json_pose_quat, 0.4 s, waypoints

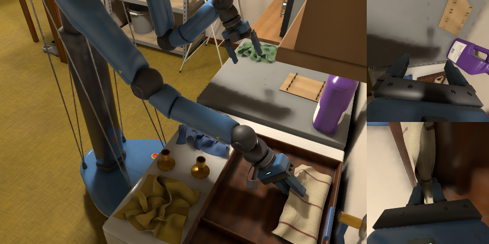R 823 -231 880, 80 0 -60, -60 0 -80, 23. L 513 191 1021, 53 0 -85, 85 9 53, 90. Base. Camera 770 -835 1610, -34 66 -67, 89 46 0
{"right": {"position": [0.823, -0.231, 0.880], "rotation": [0.317, -0.632, 0.632, -0.317], "gripper": 0.023}, "left": {"position": [0.513, 0.191, 1.021], "rotation": [0.203, 0.650, 0.709, 0.184], "gripper": 0.090}, "base": [0.000, 0.000, 0.000]}

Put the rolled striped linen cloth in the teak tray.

{"right": {"position": [0.822, -0.231, 0.876], "rotation": [0.313, -0.634, 0.633, -0.316], "gripper": 0.015}}
